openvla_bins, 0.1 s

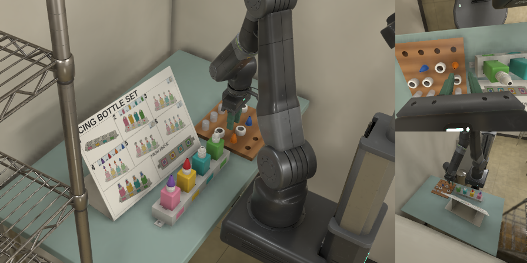R 116 -29 1772, -7 76 65, -53 53 -67, 32. Base. Camera 1242, 6 -75 -65

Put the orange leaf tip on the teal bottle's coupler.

130 132 136 128 128 128 75 128 128 128
